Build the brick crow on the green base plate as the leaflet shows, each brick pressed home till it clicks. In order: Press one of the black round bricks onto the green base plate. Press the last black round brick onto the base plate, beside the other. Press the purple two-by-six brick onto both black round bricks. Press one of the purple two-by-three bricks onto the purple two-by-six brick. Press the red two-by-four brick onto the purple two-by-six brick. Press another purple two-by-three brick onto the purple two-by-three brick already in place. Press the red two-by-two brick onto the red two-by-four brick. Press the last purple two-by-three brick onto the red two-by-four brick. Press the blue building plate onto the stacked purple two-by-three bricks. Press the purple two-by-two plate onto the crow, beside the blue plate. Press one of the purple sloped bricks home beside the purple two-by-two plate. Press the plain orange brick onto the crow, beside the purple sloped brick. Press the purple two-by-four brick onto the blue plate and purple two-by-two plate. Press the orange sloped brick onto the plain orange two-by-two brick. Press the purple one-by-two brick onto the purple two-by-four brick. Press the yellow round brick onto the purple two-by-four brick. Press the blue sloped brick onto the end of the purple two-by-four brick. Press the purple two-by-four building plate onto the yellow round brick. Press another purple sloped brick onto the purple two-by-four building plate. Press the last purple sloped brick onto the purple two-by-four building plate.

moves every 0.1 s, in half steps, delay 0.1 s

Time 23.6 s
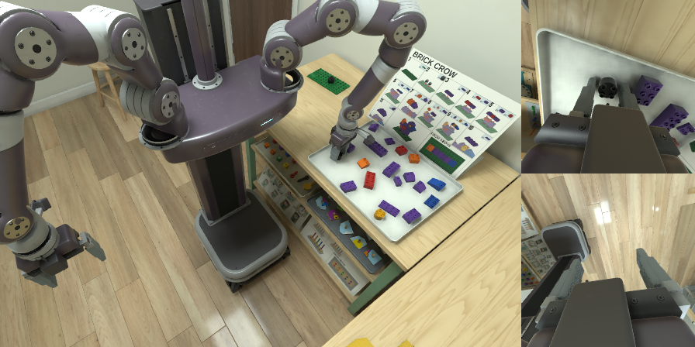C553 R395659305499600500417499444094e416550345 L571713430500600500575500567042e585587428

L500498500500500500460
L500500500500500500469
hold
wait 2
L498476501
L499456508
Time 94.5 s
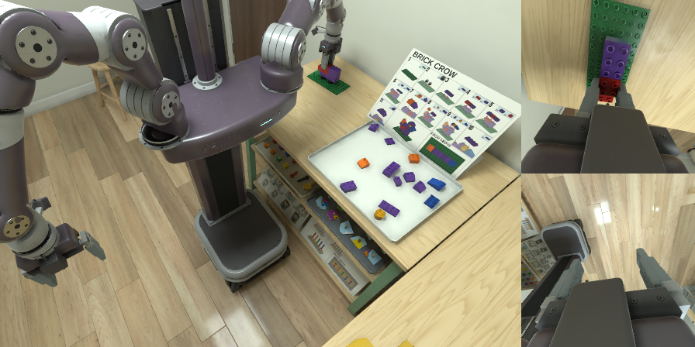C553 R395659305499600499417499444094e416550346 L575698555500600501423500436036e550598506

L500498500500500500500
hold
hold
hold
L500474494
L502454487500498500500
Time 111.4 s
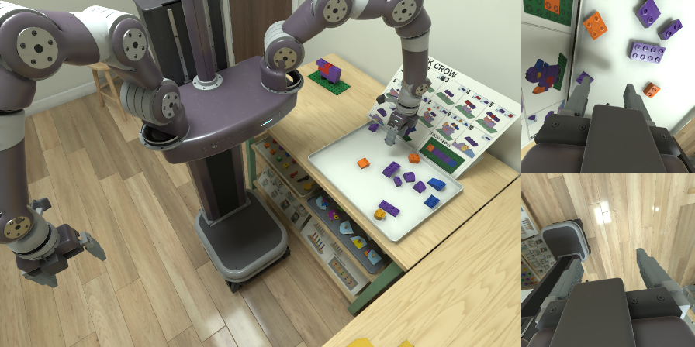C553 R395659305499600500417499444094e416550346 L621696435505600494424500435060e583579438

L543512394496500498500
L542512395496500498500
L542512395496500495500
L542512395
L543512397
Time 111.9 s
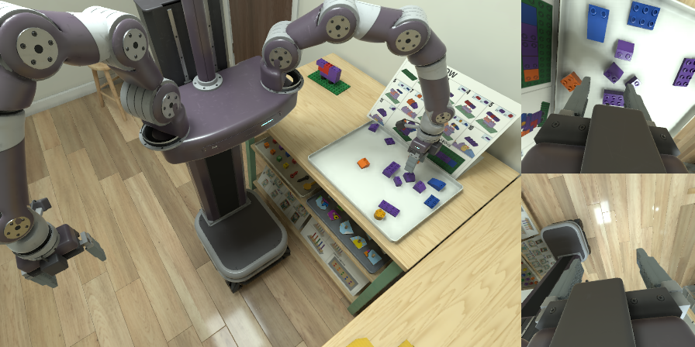C553 R395659305499600500417499444094e416550346 L633700404507599492424500435060e586588422

L542512398496500498500
L538512404495500497500
L533510422
L524506442
L514502467
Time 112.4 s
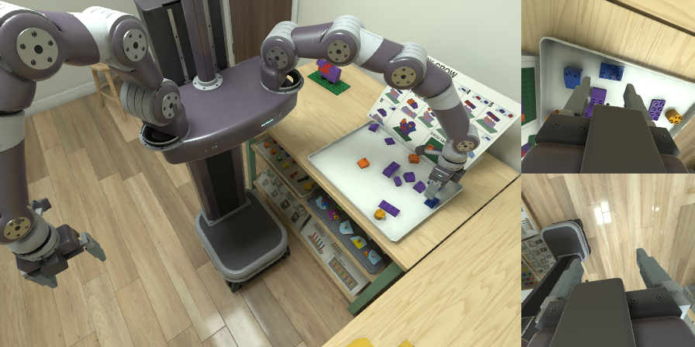C553 R395659305499600500417499444094e416550346 L642704381508599490424500435060e587603409

L505500488
hold
hold
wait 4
L498498504
hold
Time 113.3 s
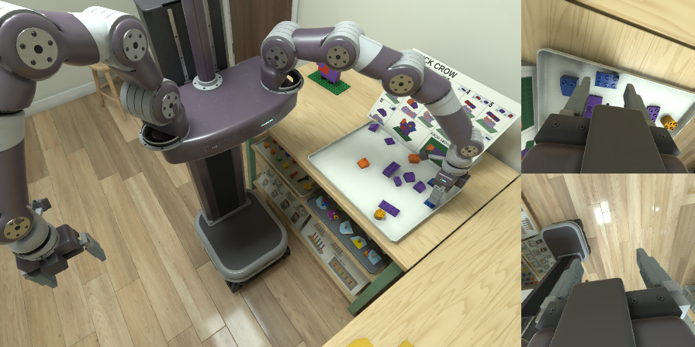C553 R395659305499600500417499444094e416550346 L643704378509599490424500435060e586607407

L497498503
hold
L498498501
L498506501
L495520504
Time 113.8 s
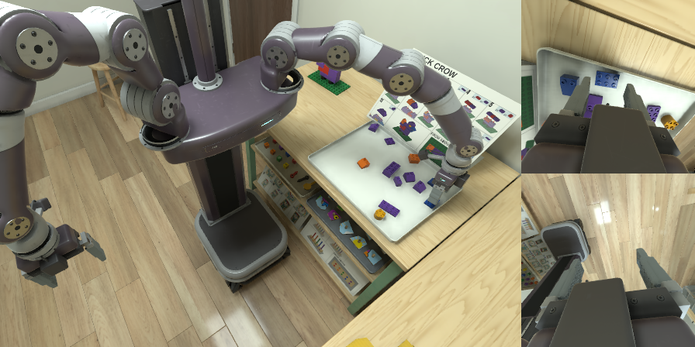C553 R395659305499600500417499444094e416550346 L643704378509599490424500435060e586606407

L497532505
L498534504
L498530501
L500524500
L498516501
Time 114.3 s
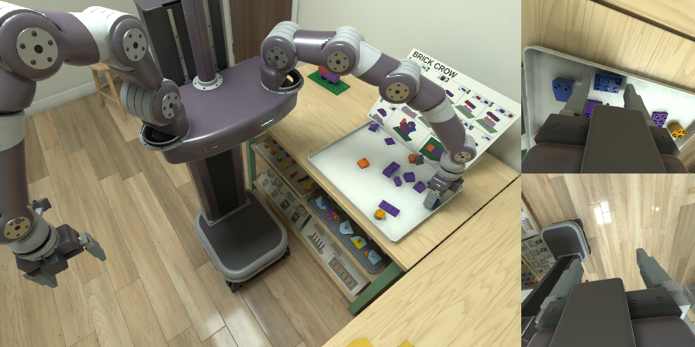C553 R395659305499600500417499444094e416550346 L642711378508599490424500435060e586613407

hold
hold
hold
L498498501500502500460
L498498501500502500460
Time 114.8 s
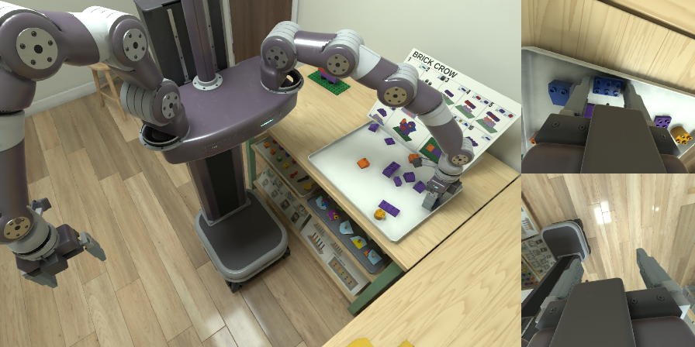C553 R395659305499600500417499444094e416550346 L643714378509599490424500435057e586616407

L498498501500500500460
L498498501499500498490
L498498501499500498490
L498498501500500500490
hold
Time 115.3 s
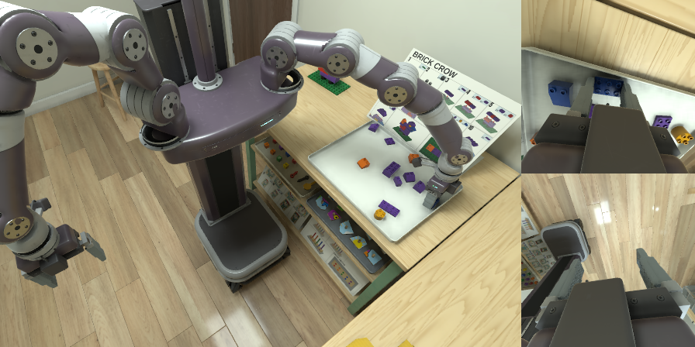C553 R395659305499600500417499444094e416550346 L642714378509599489423500436047e586615407

hold
hold
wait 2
L493494501
L484490500
L477492498
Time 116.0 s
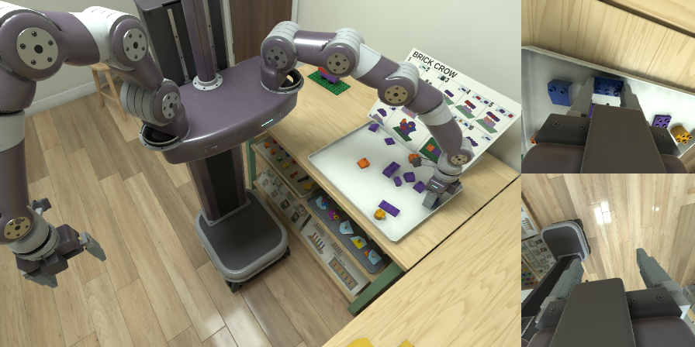C553 R395659305499600500417499444094e416550346 L642713378509599489424500436047e586615407

L475498498
L479502500
L486504502
L491504502
hold
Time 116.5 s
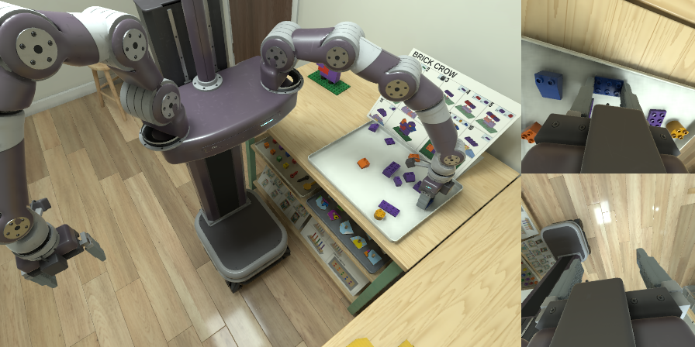C553 R395659305499600500417499444094e416550346 L637714378509599489424500436047e585610406

hold
L498498501500500500511
hold
hold
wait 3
L501476502
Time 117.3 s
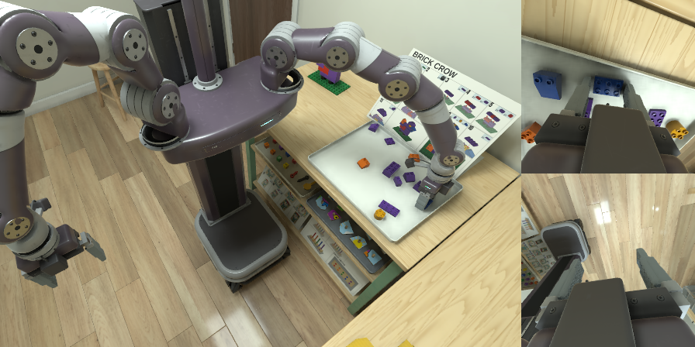C553 R395659305499600500417499444094e416550346 L637714378509599489424500436058e585610406

L501456502500496500500
L498452501500482503500
L497462503500464506500
L500478503499448508500
L501490502499436508500
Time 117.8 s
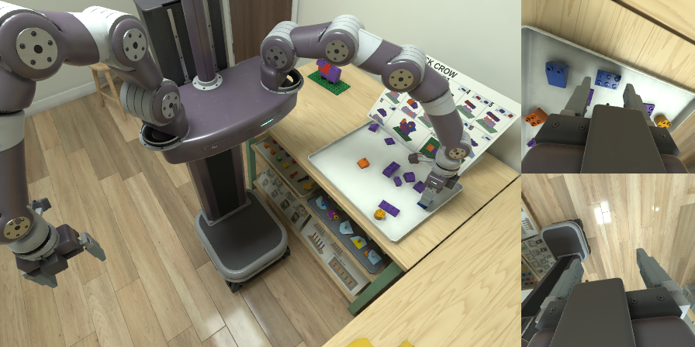C553 R395659305499600500417499444094e416550346 L637705378509599490433499426058e585602406

L500498503501432510500
L501496502501430510500
L500498503499430508500
L501498502501430507500
L500498503502430506500
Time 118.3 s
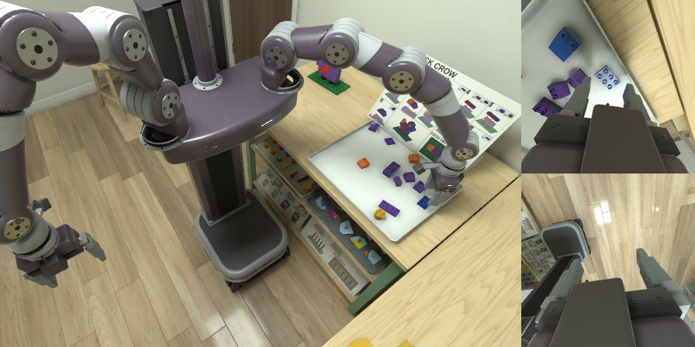C553 R395659305499600500417499444094e416550346 L637704378505600494488495401058e585604405

L498498501502430506500
L498498501502432506500
L500498503504436505500
L501496502503448503500
L498500501501462502500
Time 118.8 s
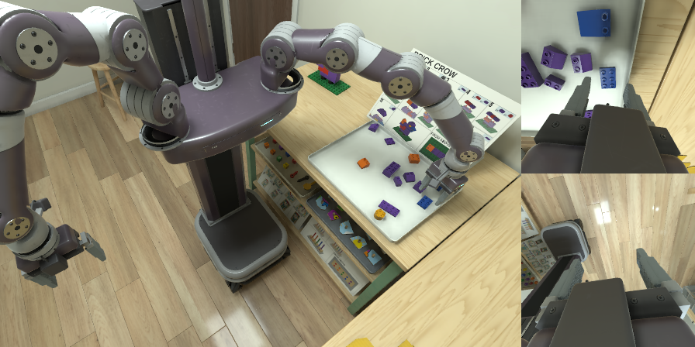C553 R395659305499600500417499444094e416550346 L637704378501600499549499413058e586607404

L501498502501478502500
hold
L498498501500498500500
hold
hold
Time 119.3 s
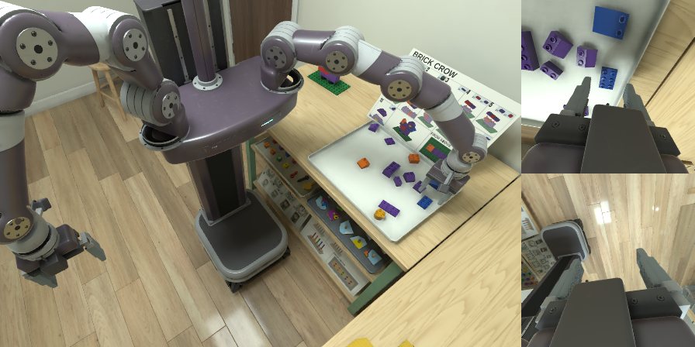C553 R395659305499600500417499444094e416550346 L638704378500600500565500424058e586609404

hold
L500504503500502500485
L500508503
hold
L498500501
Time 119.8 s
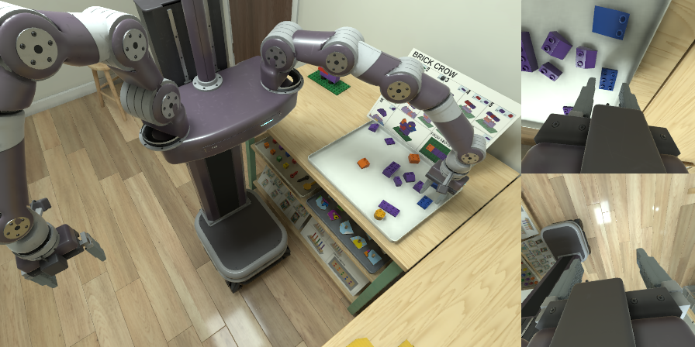C553 R395659305499600500417499444094e416550346 L638705379500600500564500423043e586610404

hold
L498500501
L498510501
L498524501
L498532501
L501530502
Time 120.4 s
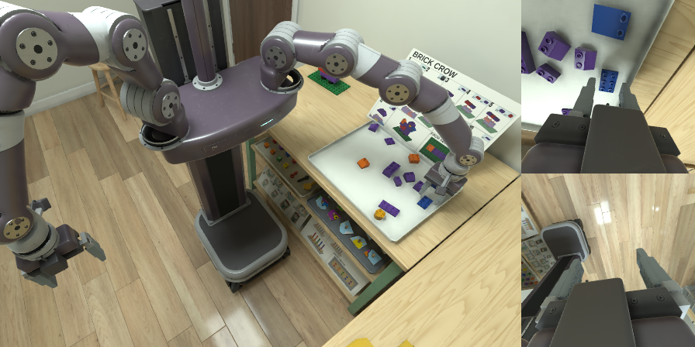C553 R395659305499600500417499444094e416550346 L637708379500600500564501423043e586613404

L498526501
L498518501
L498508501
hold
hold
